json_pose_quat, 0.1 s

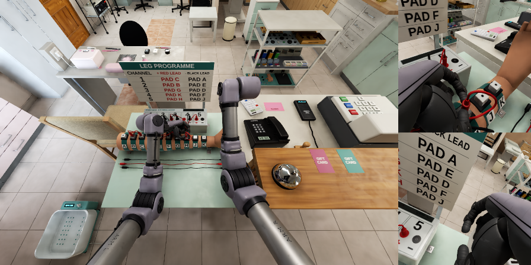R 678 -111 1070, -5 21 -98, 100 -4 -6, 9, tips 16 29 108, 22 63 109, 5 43 74, -11 40 66, -27 38 59. L 566 67 952, -37 -52 -77, -89 44 13, 0, tips 13 -36 108, 22 -56 110, 5 -45 62, -12 -43 56, -28 -40 51. Base. Head 0 60. Camera 227 0 1579, 50 0 -87, 0 -100 0
{"right": {"position": [0.678, -0.111, 1.070], "rotation": [0.094, -0.721, -0.685, -0.053], "gripper": 0.009, "thumb": [0.016, 0.029, 0.108], "index": [0.022, 0.063, 0.109], "middle": [0.005, 0.043, 0.074], "ring": [-0.011, 0.040, 0.066], "little": [-0.027, 0.038, 0.059]}, "left": {"position": [0.566, 0.067, 0.952], "rotation": [0.318, 0.516, -0.786, 0.124], "gripper": 0.000, "thumb": [0.013, -0.036, 0.108], "index": [0.022, -0.056, 0.110], "middle": [0.005, -0.045, 0.062], "ring": [-0.012, -0.043, 0.056], "little": [-0.028, -0.040, 0.051]}, "base": [0.000, 0.000, 0.000], "head": [0.002, 1.048]}

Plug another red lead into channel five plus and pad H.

{"right": {"position": [0.677, -0.111, 1.070], "thumb": [0.016, 0.030, 0.108]}, "left": {"position": [0.562, 0.067, 0.950], "rotation": [0.321, 0.515, -0.785, 0.122], "thumb": [0.016, -0.039, 0.106], "index": [0.022, -0.053, 0.106], "middle": [0.005, -0.044, 0.068], "ring": [-0.012, -0.040, 0.062], "little": [-0.027, -0.038, 0.056]}, "head": [0.005, 1.048]}
